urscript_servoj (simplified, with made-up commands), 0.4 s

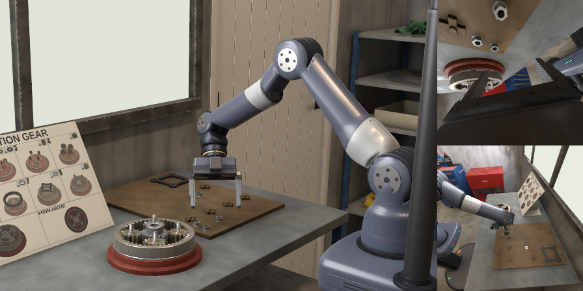R joints 2 55 68 27 87 37, 509 90 87, -44 47 -77, -73 -68 0, 106. Torso joints 542. Base. Camera -532 1414 673, 60 -76 -25, -78 -62 2
servoj([0.0262, 0.9631, 1.1902, 0.4741, 1.5245, 0.6382])
rq_move(8)
set_torso([0.542])
set_base([0.000, 0.000, 0.0000])

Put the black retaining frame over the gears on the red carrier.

servoj([0.0867, 1.0407, 1.0497, 0.7115, 1.3223, 1.0492])
set_base([0.000, 0.000, 0.0002])
